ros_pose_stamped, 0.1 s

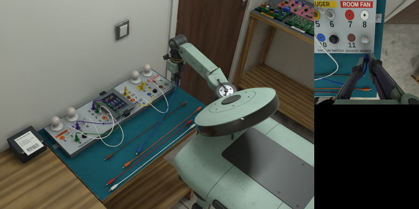R 697 -390 933, -2 0 -100, 0 -100 0, 11. Base. Camera -166 676 2112, 48 -52 -70, -70 -71 5
pose: {position: {x: 0.6972, y: -0.3901, z: 0.9333}, orientation: {x: 1.000, y: 0.002, z: -0.011, w: 0.000}}
gripper: {position: 0.0111}
base: {forward: 0.0000, left: 0.0000, turn_left: 0.000}

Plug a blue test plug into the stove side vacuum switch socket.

pose: {position: {x: 0.6968, y: -0.3895, z: 0.9680}, orientation: {x: 1.000, y: 0.002, z: -0.011, w: -0.003}}
gripper: {position: 0.0058}
base: {forward: -0.0001, left: 0.0000, turn_left: 0.000}
